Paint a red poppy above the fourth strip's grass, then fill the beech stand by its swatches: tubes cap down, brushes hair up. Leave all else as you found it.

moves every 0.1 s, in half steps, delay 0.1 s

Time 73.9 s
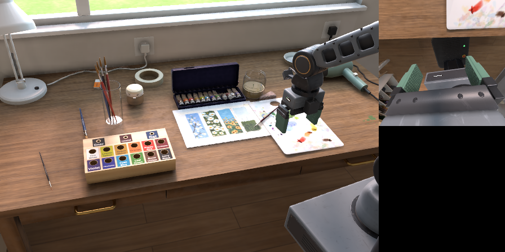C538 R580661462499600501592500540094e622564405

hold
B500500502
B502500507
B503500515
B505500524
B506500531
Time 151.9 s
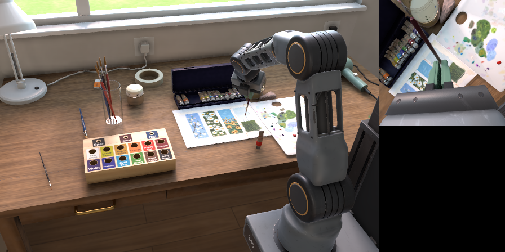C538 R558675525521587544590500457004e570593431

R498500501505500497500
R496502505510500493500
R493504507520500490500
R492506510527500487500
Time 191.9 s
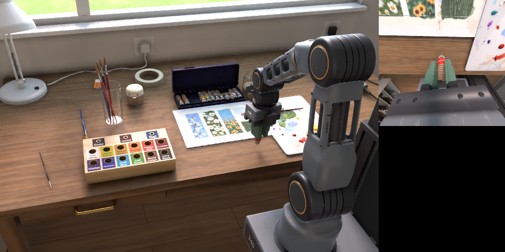C538 R558684482501600501590499544016e576587414

R397478488500506500500
R381486486500508500500
R380486484498508501500
R379486486498508501500
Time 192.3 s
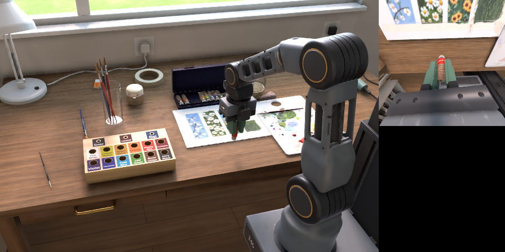C538 R535680480501600500592499539016e571588416

R379486486501508502500
R380486484501510502500
R380484484499510503500
R379486486498508501500
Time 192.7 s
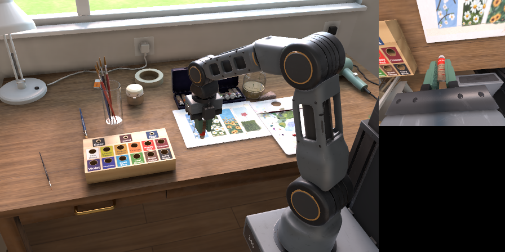C538 R509677476501600500594499533016e561590420

R379486486500508500500
R379486486500508500500
R384488487501508502500
R403500489501508502500
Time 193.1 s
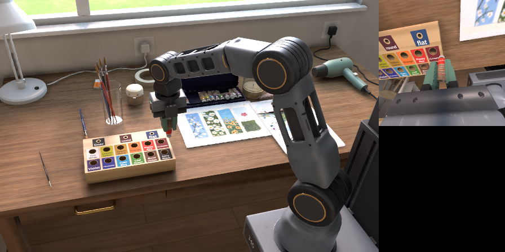C538 R484674473501600500596499527016e548597424

R425512491
R459522496
R486524500
R500516500
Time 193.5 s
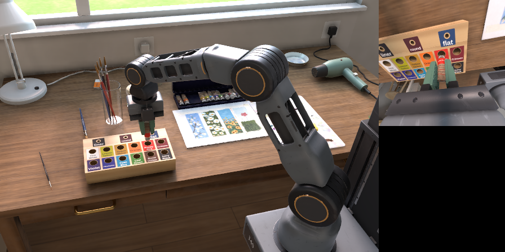C538 R474677472501600500597499525016e541601426

hold
hold
hold
R501504502
R504508502
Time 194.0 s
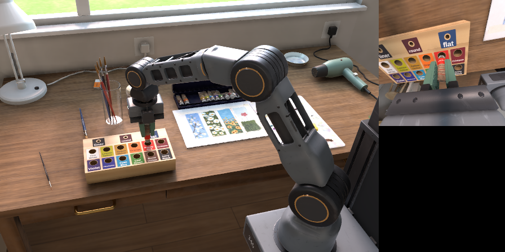C538 R474678472501600500597499525016e541601427

R502510503
R500510504
R499510503
R501510502
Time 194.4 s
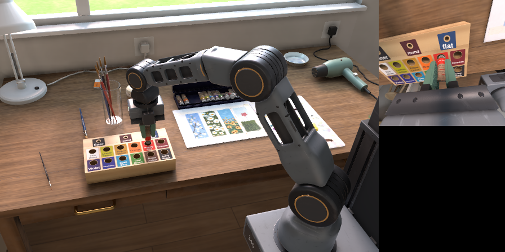C538 R475680473500600500597499525016e540602427

R502516499
R502522499
R499520498
R500518500
